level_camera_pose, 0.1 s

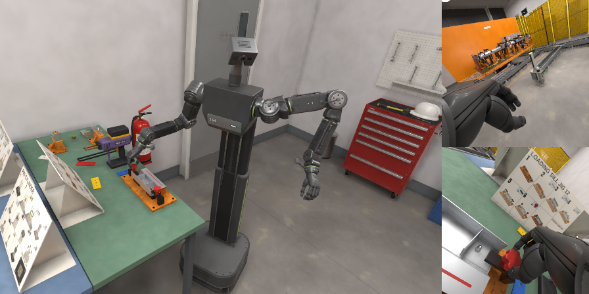R -413 909 1319, 0 100 0, -79 0 -61, 13, tips 4 22 103, 15 57 105, 6 38 53, -9 36 47, -18 35 42. L 475 786 1009, -31 91 -26, -21 20 96, 18, tips 12 -24 105, 17 -55 105, 3 -54 105, -10 -55 102, -23 -56 92. Base. Camera 1009, 5 49 87, 99 -10 0
R397727580500600500421500439013t500500500i500500500m500500500r500500500l500500500 L619696502469591474479520596018t500500500i500500500m500500500r500500500l500500500 B500500500

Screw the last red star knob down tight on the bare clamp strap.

R397727580500600500416500446000t511530488i503470486l501499501 Li500500501
